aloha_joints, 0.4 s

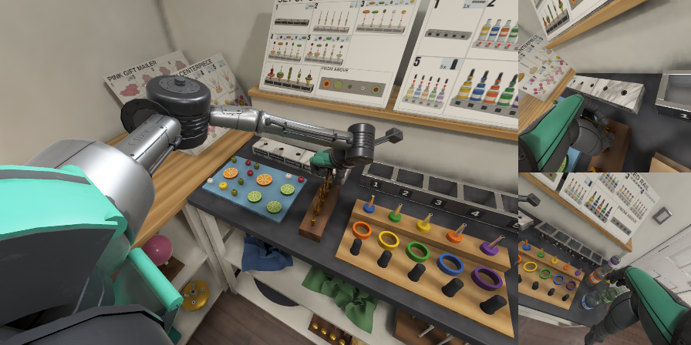R joints 71 56 -41 132 61 -103 58, 441 -177 281, 0 0 -100, 100 0 0, 96, tips 15 -12 123, 21 106 124, 4 106 125, -13 107 122, -28 104 102. L joints 97 40 -107 91 53 -85 120, 585 236 65, 6 -3 -100, -52 -86 0, 7, tips 15 -31 124, 15 -62 125, 6 -43 75, -10 -40 66, -21 -39 60. Torso joints 236. Base. Head 41 35. Camera 125 57 516, 53 53 -66, 65 -76 -9
[1.684, 0.699, -1.872, 1.596, 0.918, -1.479, 2.087, 0.07, 0.015, -0.031, 0.124, 0.015, -0.062, 0.125, 0.006, -0.043, 0.075, -0.010, -0.040, 0.066, -0.021, -0.039, 0.060, 1.246, 0.979, -0.722, 2.305, 1.066, -1.795, 1.018, 1.00, 0.015, -0.012, 0.123, 0.021, 0.106, 0.124, 0.004, 0.106, 0.125, -0.013, 0.107, 0.122, -0.028, 0.104, 0.102, 0.236, 0.000, 0.000, 0.000, 0.713, 0.617]

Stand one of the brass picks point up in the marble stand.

[1.668, 0.694, -1.874, 1.587, 0.905, -1.467, 2.096, 0.00, 0.015, -0.037, 0.124, 0.016, -0.056, 0.125, 0.006, -0.043, 0.075, -0.010, -0.040, 0.066, -0.021, -0.039, 0.060, 1.247, 0.979, -0.722, 2.305, 1.066, -1.795, 1.018, 1.00, 0.015, -0.012, 0.123, 0.021, 0.106, 0.124, 0.004, 0.106, 0.125, -0.013, 0.107, 0.122, -0.028, 0.104, 0.102, 0.236, 0.000, 0.000, 0.000, 0.712, 0.617]
